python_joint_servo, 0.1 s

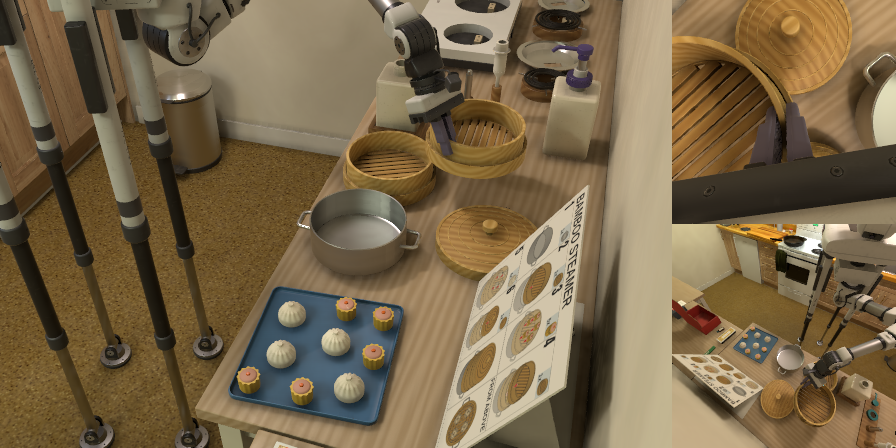R joints -42 110 103 109 84 45 -18, 776 -168 162, 31 -35 -88, -75 -66 0, 7. Torso joints 668. Base. Camera 537 -1369 972, 0 77 -64, 100 -3 -3
arm.servo_j([-0.726, 1.912, 1.796, 1.898, 1.459, 0.791, -0.322])
arm.gripper.move(0.007)
torso.move(0.668)
base.move(0.000, 0.000, 0.000)

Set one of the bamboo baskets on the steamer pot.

arm.servo_j([-0.726, 1.896, 1.715, 2.038, 1.576, 0.863, -0.516])
arm.gripper.move(0.000)
